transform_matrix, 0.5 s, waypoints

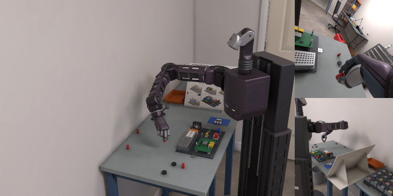R 434 -118 102, 0 -1 -100, -4 100 -1, 6, tips 13 30 104, 20 49 105, 5 47 105, -8 35 48, -18 34 44. Base. Camera 975 1242 992, -29 -86 -41, -94 34 -5
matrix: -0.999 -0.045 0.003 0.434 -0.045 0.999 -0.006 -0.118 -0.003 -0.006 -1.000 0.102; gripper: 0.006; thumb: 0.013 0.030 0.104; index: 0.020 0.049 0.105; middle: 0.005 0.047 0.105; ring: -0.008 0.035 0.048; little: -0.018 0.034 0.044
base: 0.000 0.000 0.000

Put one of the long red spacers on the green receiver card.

matrix: -0.650 -0.760 -0.002 0.309 -0.760 0.650 -0.003 -0.059 0.004 0.000 -1.000 0.123; gripper: 0.000; thumb: 0.012 0.038 0.102; index: 0.019 0.044 0.103; middle: 0.004 0.043 0.103; ring: -0.009 0.035 0.047
